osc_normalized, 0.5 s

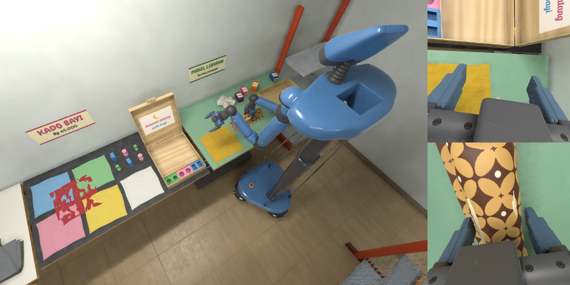R 487 19 895, 0 0 -100, 100 0 0, 77. L 441 476 1137, 42 45 -79, 91 -19 37, 94. Base. Camera -316 1004 2323, 43 -33 -84, -55 -84 5

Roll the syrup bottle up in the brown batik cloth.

[0.000, 0.000, 0.000, 0.000, 0.000, 0.000, -0.42, 0.000, 0.000, 0.000, 0.000, 0.000, 0.000, -0.99, 0.000, 0.000, 0.000]
